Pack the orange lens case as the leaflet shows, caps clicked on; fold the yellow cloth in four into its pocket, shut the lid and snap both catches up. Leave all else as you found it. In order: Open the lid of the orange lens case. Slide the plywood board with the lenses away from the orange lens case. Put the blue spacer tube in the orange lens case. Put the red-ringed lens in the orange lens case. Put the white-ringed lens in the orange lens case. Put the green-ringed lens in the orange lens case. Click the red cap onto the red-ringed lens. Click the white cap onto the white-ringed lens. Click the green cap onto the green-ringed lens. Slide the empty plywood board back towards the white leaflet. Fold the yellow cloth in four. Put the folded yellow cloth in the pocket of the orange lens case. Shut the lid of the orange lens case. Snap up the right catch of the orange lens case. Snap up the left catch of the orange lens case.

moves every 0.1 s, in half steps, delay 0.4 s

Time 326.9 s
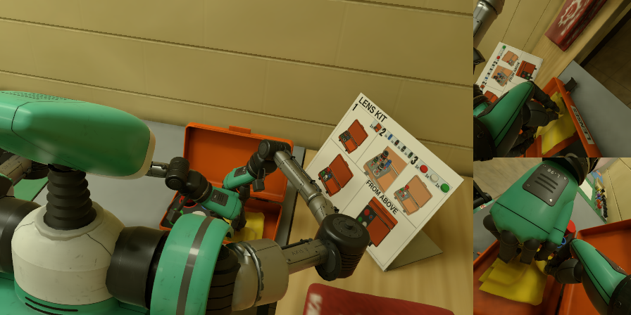C538 R516729492516599505405514527000t513546623i521547624m505553627r487547622l472549609e560674408 L510728470520596522405513528000t513460625i521450625m507449626r487453622l472451610e395673469

hold
Rt507531482i497483491m500488493r500502500l500502500 Lt507461479i497520490m498511494r500498500l500498500
Rt504511493i499499498m499499496r499511501l499509501 Lt504482492i499501499m498499498r500492500l498491501
Rt502487500i501515501m500511498r499522502l499519501 Lt503508499i500486501m498487500r500483500l499480501
Rt502476502i500522501m501512499r500516500l500520500 Lt503520500i499483500m499482500r500482500l500478500
Rt503473503i500516501m501516500l501514499 Lt503524500i499479499m499481500r501487500l501486499
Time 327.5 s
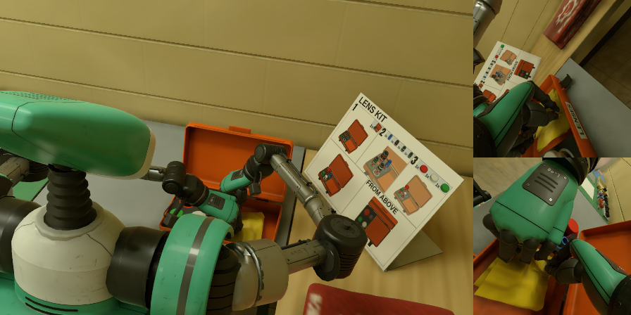C538 R515731492516599505405514527000t513546623i521547624m505553627r487547622l472549609e559674408 L510730471520596522405513528000t513460625i521450625m507449626r487453622l472451610e395674469

Rt501484501i499511500m500509500r501506498 Lt500515500i500487499m499490500r500490499l502494499
Rt500496500m500504500l501503499 Lt500504500i500494500m500497500l501497499
Rt500501500 Lr500496500
R498494499t500501500i500502500r500502500l500502500e503490503 L498494501t500499500i500499500m501500500r500497500l500498500
R494484500 L492484502i500499500m500499500e491488504
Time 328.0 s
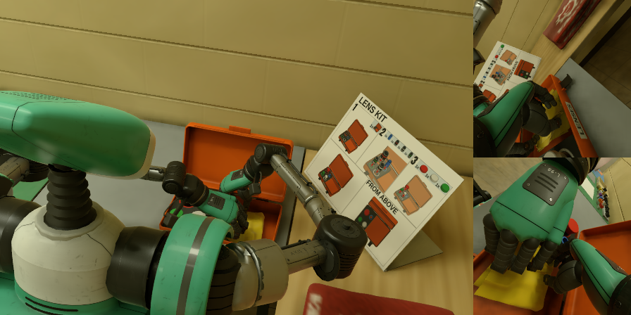C538 R515731492516599505405514527031t515523624i521567625m504570625r487567622l472571610e559674408 L510730471520596522405513528036t515479624i521429625m504427625r488432622l472428610e395674469

R492474502t500498500i500502500m500502500r500502500l500502500 L488474503t500502500i500498500m500498500r500498500l500498500e487482505
R488468503i500502500 L486468504e483480505
R488464503t500496500i500503500m500504500r500503500l500503500 L484466502t500504500i500497500m500497500r500496500l500496500e482482503
R490460503 L483462505m500497500e480480503
R502452501499500504500t500496500i500504500m500503500r500504500l500504500 L481450505500498500500t500505500i500496500m500496500r500495500l500496500e476476504
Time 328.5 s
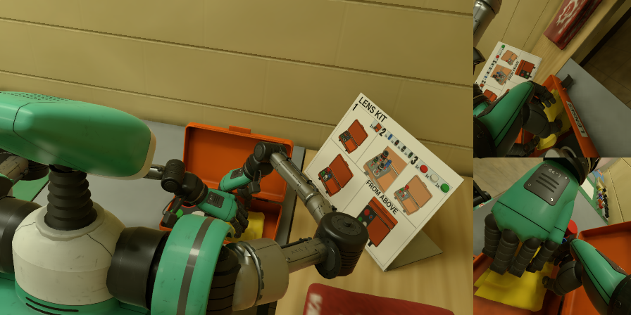C538 R515728492516599505405514527032t515523624i521571625m504571625r488571621l472574609e560672409 L508727471520596522405513528037t515479624i521427625m504427625r487426621l473425609e393672469

R520438497500502508500m500502500l500502500 L475434507500492500500l500497500e472468505
R539428492502504508500t500497500i500503500m500503500r500503500l500503500 L470422512498486501500i500497500m500497500e468460504
R553428482502504508500m500502500 L465420517497482503500
R567440472502506508500t500498500i500502500m500502500r500502500 L459428523495476505500m500499500
R581458460502508508500r500501500 L454434531494470508500
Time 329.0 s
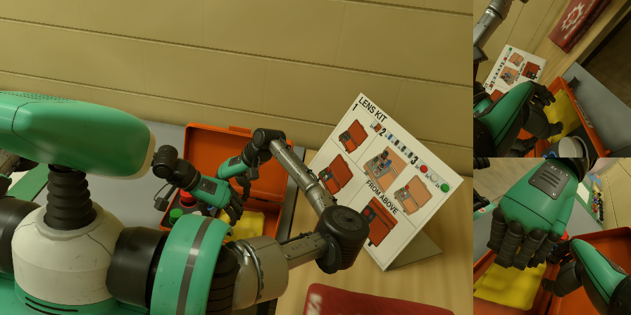C538 R514718493514599505405512527041t515519624i521575625m504575625r488576621l472578609e560670410 L504717472520595522405514527046t515484624i521423625m504423625r487422621l473420609e389668470

R589472454502510506500t500498500m500501500r500501500l500501500 L453440535492464508500
R592476449501512504500r500501500 L454442537490462509500
R592474449501512504500i500501500m500501500l500502500 L452442539490462509500
R590476450501512504500r500501500 L450444540490464511500e480458493
R583478453501510504500 L452446537492466510500
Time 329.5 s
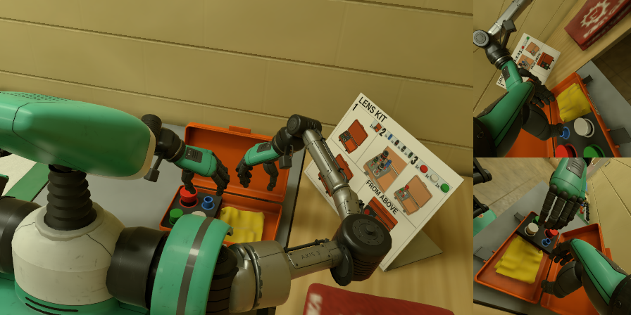C538 R530703486507599507406505533047t515516624i521578625m504578625r488578621l472580609e566665399 L493699478512597522401511505050t515485624i521421625m504420625r487420621l473419609e380658470

R572480460501510504500 L457450534494468508500
R551488472 L469464525495476505500
R524494488 L485482514497488505500
hold
hold
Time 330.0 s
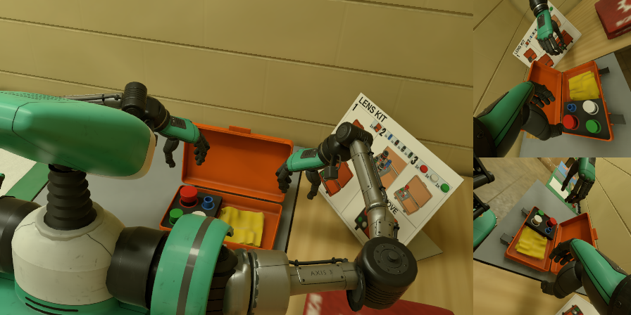C538 R553697474504600509409500542049t515515624i521579625m504579625r487579621l472582609e571662382 L480684487499599515404503472050t515485624i521421625m504420625r487420621l473419609e374648468

hold
B502500500
B509499499
B518499499
B525499499
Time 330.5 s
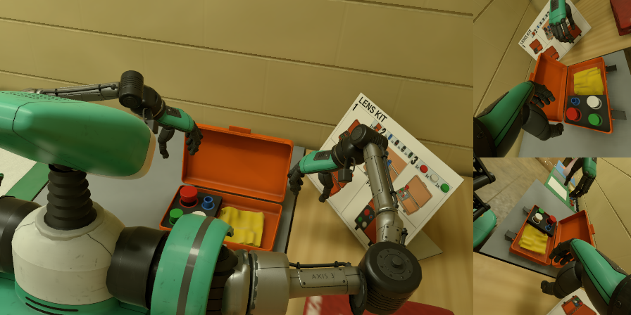C538 R558696471504600508410500544049t515515624i521579625m504579625r487579621l472582609e572661378 L477681490495599513407500464050t515485624i521421625m504420625r487420621l473419609e373646468

B526499499
B522498499
B513499499
hold
hold
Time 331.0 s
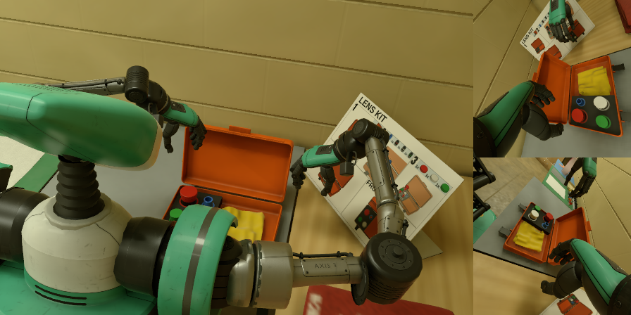C538 R560696479504600508410500544049t515515624i521579625m504579625r487579621l472582609e574661384 L480681497495599513406500465050t515485624i521421625m504420625r487420621l473419609e375646474

hold
hold
hold
hold
hold
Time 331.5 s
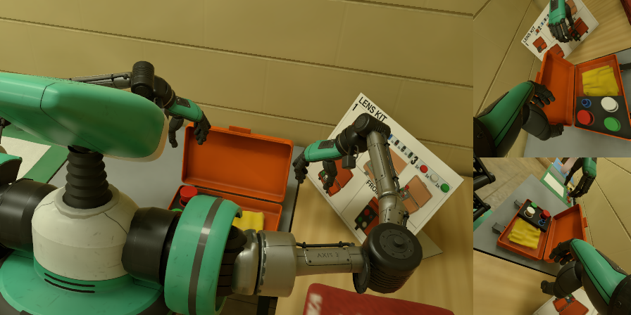C538 R562696482504600508410500545049t515515624i521579625m504579625r487579621l472582609e576661390 L481680501495599513406500465050t515485624i521421625m504420625r487420621l473419609e377646480

hold
R514496474498506501500t500494500i500506500m500506500r500506500l500505500 L522492513498490501500t500499500i500501500m500501500r500501500l500501500
R528492449495512503500t500497500i500503500m500503500r500503500l500502500 L548484531494478500500i500501500
R540488431493516506500t500493500i500507500m500507500r500507500l500506500 L566478538492472500500t500494500i500503500m500502500
R540488427491518505500t500498500i500502500m500502500r500501500l500501500 L573476540492468500500t500498500i500502500m500502500r500502500l500501500
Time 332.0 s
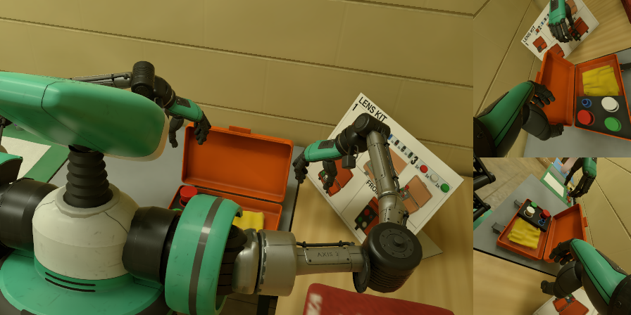C538 R562696483504600508410500544049t515515624i521579625m504579625r487579621l472582609e576661390 L481681501495599513406500465050t515485624i521421625m504420625r487420621l473419609e377646480

R538488432491516505500t500493500i500506500m500506500r500506500l501503500 L573474542491466498500t500495500i500503500r500501500
R530490442493514504500l501503499 L572474545491466498500t500499500m500502500r500502500l500502500
R518494466l500504499 L573476547491466498500t500496500i500502500r500502500l500502500
R507498486 L573480547492468500500t500499500i500503500m500503500r500503500e605480474
L565498543494472500500t500498500i500502500m500501500r500503500l500503500
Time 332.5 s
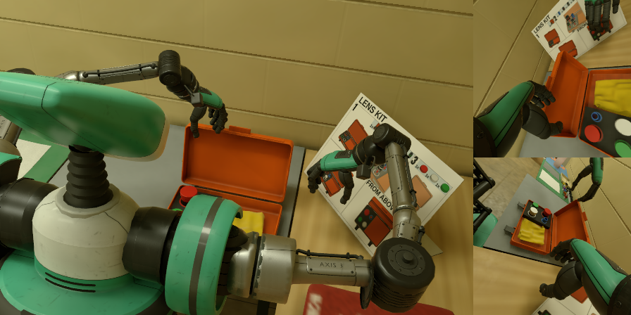C538 R570694468502600502417500555061t515509624i521585625m504585625r487585621l472587610e576657377 L495676509493600505416497446044t515482625i521423625m504423625r487422622l473420609e392643482

L551522536496476499500t500493498i500504499m500503499r500507500l500507500
L530546525t500496500i500504500m500505500r500504500l500503500
L510556514t500494500i500507500m500508500r500507500l500505500
L497536497505498497500t500494501i500509501m500511501r500505500l500504500
L492508477509498494500t500497500i500501500m500501500r500505500l500506500
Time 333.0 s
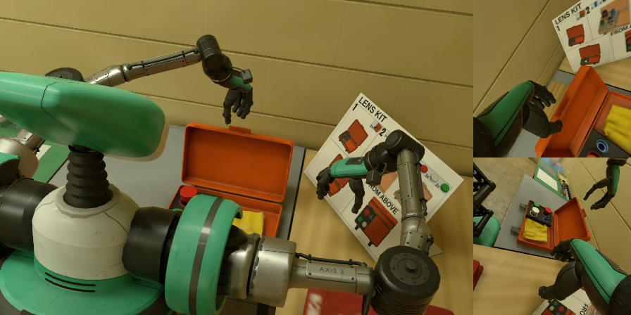C538 R573693462500600500419500559070t514504624i521589625m504589625r487590621l472591609e575654370 L513673520494600494434491426038t515479625i521427625m504425625r487426622l473423609e419639478

R500498500 L486488456513500488500t499500500i500501500m500501500r500502500l500501500
L482488439518500483500t500496500i500502500m500504500r500505500l500505500e427484520
L476490426523500479500t500495499i500506499m500504499r500507500l500508500e421478515
L474496418527500478500t501490497i500508498m500504498
L475504414529502476500t501488495i500509497m500503498
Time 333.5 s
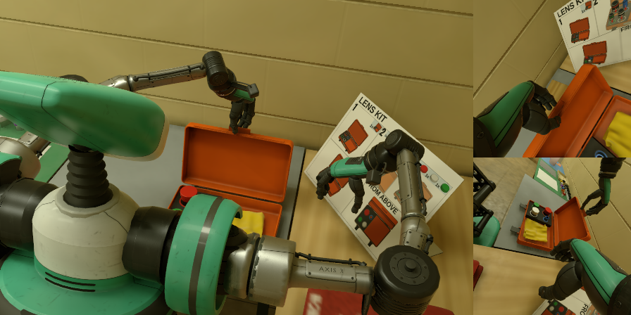C538 R573693462500600500419500559070t514504624i521589625m504589625r487590621l472591609e575655371 L514681519498600499437498422023t515471624i521433626m504433625r487435622l473431609e417643479

L475512414529502476500t501490496
L476518419527500476500t500497499i500502499m500500501r500498500l499498500
L480522427527500478500t499507502i500497501m500496501r500494500l499494500e485514504
L491524444525500479500t499517503i500488501m500488501r500487500l499488500e499518504
L505522464522502482500t499512503i500494501m500495501r500494500l500494500e513520503
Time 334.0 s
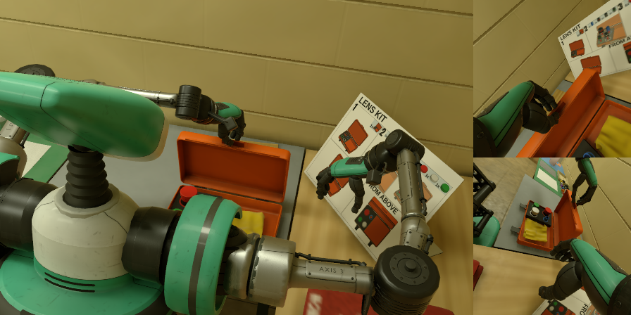C538 R573693462500600500419500559070t514504624i521589625m504589625r487590621l472591609e575655371 L509680499519595524440531426006t516461621i521440624m504440624r487441622l473439609e399640481

L509518473519500485500t500512502i500491501m500493501r500492500l501493500e518520504
L505520474515500488500t501507501i500498500m500499500r500498500l501498500e521518501
L503526474510500491500t502512501i500493500m500493500r500493500l500493500
L505532472509500494500t502506501i500499500m500499500r500499500l500499500
L502544470507500496500t503510500i500495500m500494500r500495500l500494500
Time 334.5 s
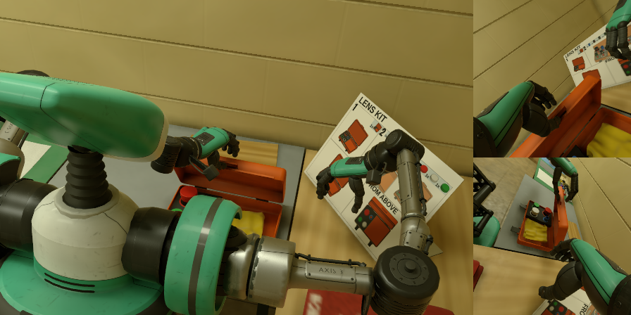C538 R573692462500600500419500559070t514504624i521589625m504589625r487590621l472591609e575655371 L507684487535584542447555435026t514472624i521432625m504431625r487432622l472430610e398644482

L502558470505500497500t503505500i500498500m500498500r500498500l500498500
L501570473t504509500i500492500m500492500r500492500l500492500e531538498
L498580476t503510499i500488500m500489500r500488500l500489499e532540496
L497576482t501512499i500484500m500484500r500484500l500488499e524538498
L496564486t499515498i500483500m500483500r500483500l500488497e522534496
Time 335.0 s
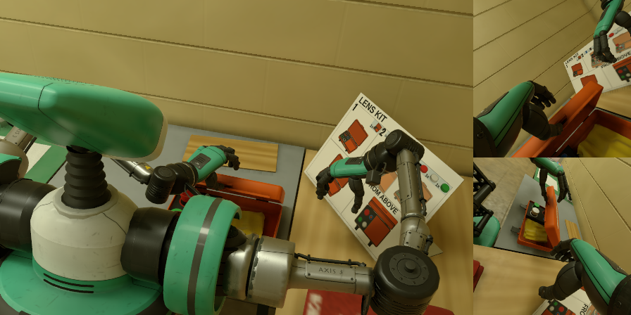C538 R573692462500600500419500559070t514504624i521589625m504589625r487590621l472591609e575654371 L507692477541577549451564441050t515490624i521425625m504425625r487425622l473422610e405651482

L498540494t499516498i500484500m500482500r500484500l500488495
Lt499515496i500489499m500485499r500486500l500490495
Lt498509496i500492498
Lt496503498m500496500r500495499l499494497
Lt498498500l499494497
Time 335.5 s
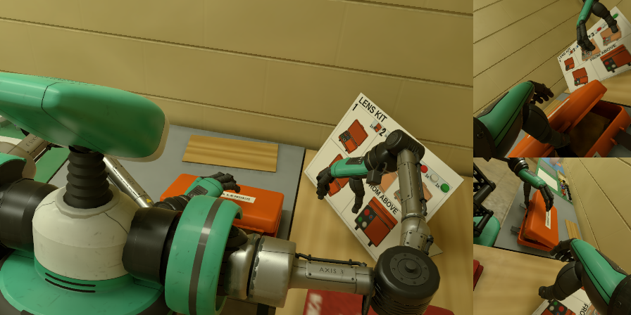C538 R573693462500600500419500559070t514504624i521589625m504589625r487590621l472591609e575655371 L507708471541577549452564441089t518510623i521405626m504406626r487405622l473407608e410658482

Lt498495502r500499500l499494497
L500508500t498493503
L498524494t497491504
L498534492t498490504e499536496
L498532494t499490504e495542495
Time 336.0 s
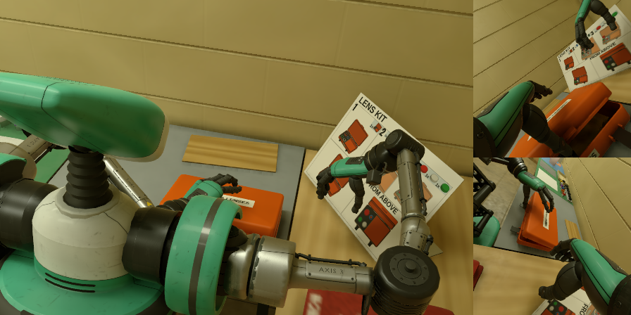C538 R573693462500600500419500559070t514504624i521589625m504589625r487590621l472591609e575655371 L507708471541576550452564441096t517522618i521398625m504393626r487393621l473397603e411659482

L498524499t502491503e493536496
L498518499t503492502e493530498
L499514498t502491502e493528498
L501512498t501492502e495526495
L499512496t500494501e495526495
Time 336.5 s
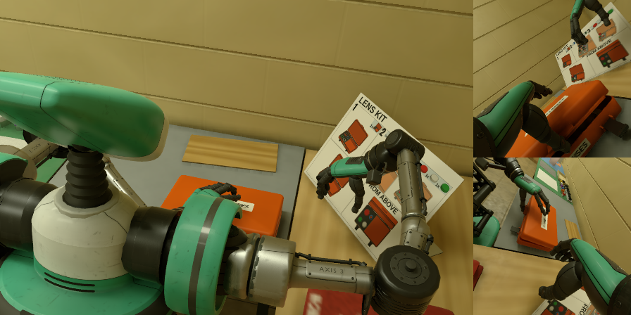C538 R573693462500600500419500559070t514504624i521589625m504589625r487590621l472591609e575654371 L506714470541577550451564441096t516516621i521398625m504393626r487393622l472395602e411665481

L499512496t500496501e493526496
L499512496t500498500e493526496
L499510496t499500499e492524494
L499510496e495520495
Le497512497
